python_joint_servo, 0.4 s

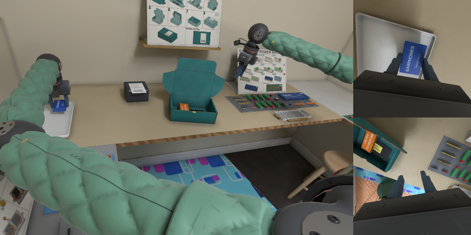R joints 83 66 -74 106 -92 93 -159, 760 -423 232, 12 5 -99, 33 -95 -1, 44. L joints 76 31 -72 50 73 -79 2, 1075 369 45, 18 -5 -98, -25 -97 0, 51. Torso joints 608. Base. Camera 122 426 600, 66 -51 -56, -54 -83 13
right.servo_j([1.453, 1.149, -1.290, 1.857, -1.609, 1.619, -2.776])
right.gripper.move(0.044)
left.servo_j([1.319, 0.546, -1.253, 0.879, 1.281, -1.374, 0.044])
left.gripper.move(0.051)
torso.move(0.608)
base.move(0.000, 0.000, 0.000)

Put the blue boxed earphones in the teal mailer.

right.servo_j([1.452, 1.149, -1.290, 1.856, -1.609, 1.619, -2.776])
left.servo_j([1.326, 0.551, -1.248, 0.889, 1.282, -1.389, 0.046])
left.gripper.move(0.043)
